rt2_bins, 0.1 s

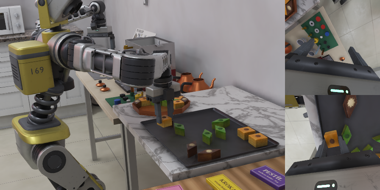R 288 -313 70, 1 0 -100, 100 0 1, 36. L 339 300 221, 0 0 -100, -59 81 0, 110. Base. Camera -363 -1350 528, 46 84 -29, 86 -50 -7

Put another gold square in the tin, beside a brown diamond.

0 133 145 131 127 129 136 176 128 128 128 128 128 128 0 128 128 128
